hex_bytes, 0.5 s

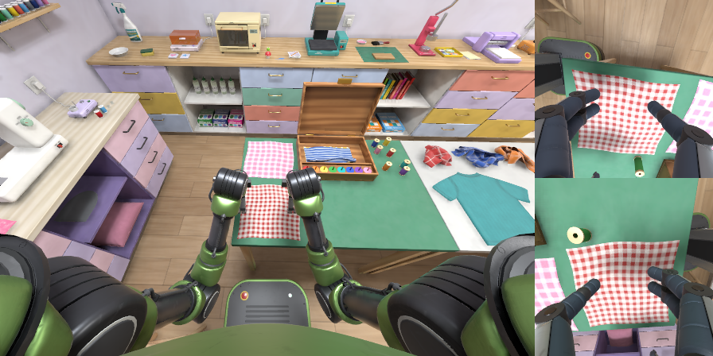R 95 630 335, 0 100 0, -2 0 -100, 65, tips 0 -42 146, 12 40 147, -12 41 146. L -96 630 335, 0 100 0, -1 0 100, 65, tips 0 42 145, 12 -40 146, -12 -41 147. Base. Head 0 55. Camera 1533, 0 82 57, 100 0 0

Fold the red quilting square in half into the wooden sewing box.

8217FF8918008008007B98008008008008008008008008007DE80D8908008008007A48008008008008008008008008007FF806800800800
